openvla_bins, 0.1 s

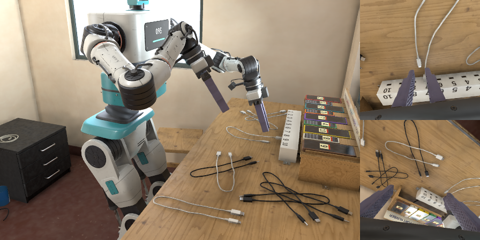R 137 -59 1040, 52 81 26, -2 -29 96, 128. L 341 28 1244, 33 91 24, 33 -35 88, 26. Base. Camera 557, 0 -93 -37

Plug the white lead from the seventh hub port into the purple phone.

128 128 128 128 128 128 255 128 132 129 128 127 128 39 128 128 128
